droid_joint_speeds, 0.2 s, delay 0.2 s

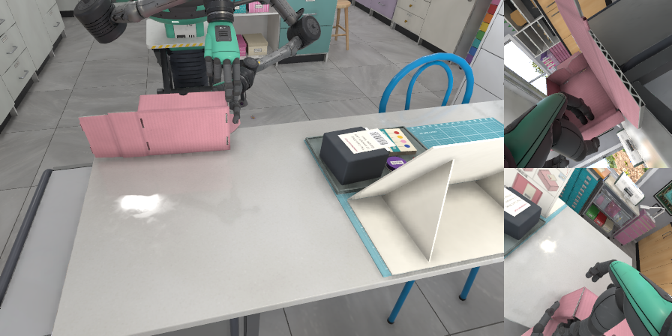R joints 86 3 -66 81 40 -100 66, 561 87 930, -11 -2 -99, 99 -5 -11, 82, tips 15 -2 124, 24 95 125, 6 96 125, -10 40 66, -21 39 60. L joints 24 48 -48 118 -30 -18 -12, 540 78 818, 98 3 -17, -4 100 0, 30, tips 15 -24 124, 24 -69 125, 6 -69 125, -10 -40 66, -21 -39 60. Torso joints 189. Base. Camera 1272 -10 1284, -74 16 -65, 20 98 2

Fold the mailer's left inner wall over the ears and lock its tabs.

[0.43, 0.37, -0.24, 0.24, 0.58, 0.06, 0.13, 0.09, 0.001, -0.012, 0.000, 0.000, 0.015, 0.000, 0.000, 0.013, 0.000, 0.000, 0.000, 0.000, 0.000, 0.000, 0.000, 0.26, 0.53, -0.28, 0.65, 0.72, -0.48, -0.08, 0.55, -0.001, 0.044, 0.000, 0.000, -0.045, 0.000, 0.000, -0.045, 0.000, 0.000, 0.000, 0.000, 0.000, 0.000, 0.000, -0.009, 0.000, 0.000, 0.00]
